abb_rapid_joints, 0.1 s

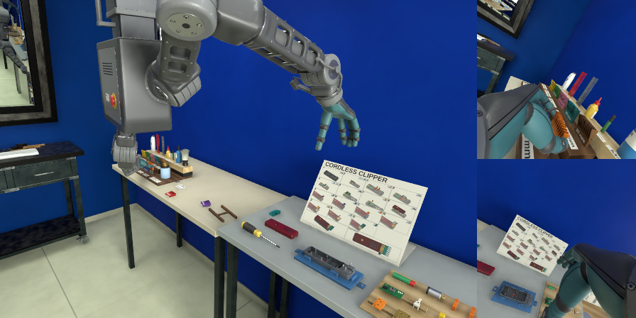R joints 38 126 -49 124 106 -34 8, 392 -509 1340, 0 0 -100, 100 0 0, 96, tips 15 -12 123, 21 106 124, 4 106 125, -13 107 122. L joints -8 1 72 65 -55 26 125, 239 722 939, 90 22 -38, 18 -97 -14, 27, tips 15 -18 124, 15 -76 125, 6 -44 63, -10 -43 56. Torso joints 617. Base. Camera -276 -1020 1534, 54 79 -30, 83 -55 3
T_ROB_R: MoveAbsJ [37.9,126.1,-49.0,123.8,106.1,-34.3,8.1], vmax, fine, tool0;
T_ROB_R: g_MoveTo 96.0;
T_ROB_R: Set_thumb [15.0,-12.1,123.1];
T_ROB_R: Set_index [21.1,105.7,124.2];
T_ROB_R: Set_middle [4.0,106.3,125.3];
T_ROB_R: Set_ring [-12.5,106.7,121.6];
T_ROB_L: MoveAbsJ [-7.6,1.3,71.9,64.6,-55.0,26.4,125.0], vmax, fine, tool0;
T_ROB_L: g_MoveTo 27.2;
T_ROB_L: Set_thumb [14.8,-18.0,124.4];
T_ROB_L: Set_index [15.0,-75.8,125.3];
T_ROB_L: Set_middle [6.4,-44.5,62.6];
T_ROB_L: Set_ring [-9.8,-42.6,56.1];
Set_torso [617.1];
Set_base [0.0,0.0,0.0];

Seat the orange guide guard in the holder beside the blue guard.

T_ROB_R: Set_thumb [14.9,-12.0,123.1];
T_ROB_L: MoveAbsJ [-6.8,1.5,72.7,63.0,-54.5,27.4,123.4], vmax, fine, tool0;
T_ROB_L: g_MoveTo 12.2;
T_ROB_L: Set_thumb [15.8,-31.5,122.4];
T_ROB_L: Set_index [16.3,-62.9,123.3];
T_ROB_L: Set_ring [-9.8,-42.6,56.0];
Set_base [0.0,-0.1,0.0];
